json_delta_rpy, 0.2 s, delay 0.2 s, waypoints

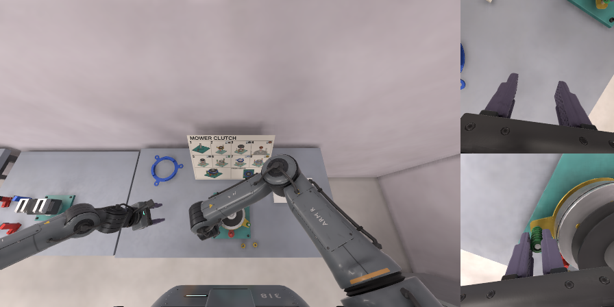R 190 81 90, 0 0 -100, 61 -79 0, 17. L 242 320 159, 12 -33 -94, -94 -34 0, 55. Base. Head 0 67. Camera 218 0 901, 39 0 -92, 0 -100 0

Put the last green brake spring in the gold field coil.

{"right": {"position": {"x": -1.9, "y": 0.1, "z": -12.5}, "rotation": {"roll": 0.2, "pitch": -0.3, "yaw": 0.0}, "grip": 0.00}, "left": {"position": {"x": -0.8, "y": -0.2, "z": -0.9}, "rotation": {"roll": 0.2, "pitch": -0.1, "yaw": 0.0}}}
